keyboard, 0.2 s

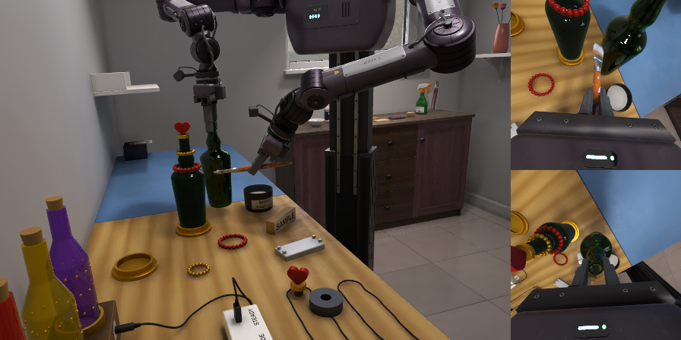R -134 162 1060, 0 100 1, 22 -1 97, 26. L -19 273 987, -55 79 27, 19 -20 96, 10. Base. Camera 429, -2 27 96, 100 6 0

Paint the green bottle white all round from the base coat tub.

R> x26 L> a1 r17 s2 x10
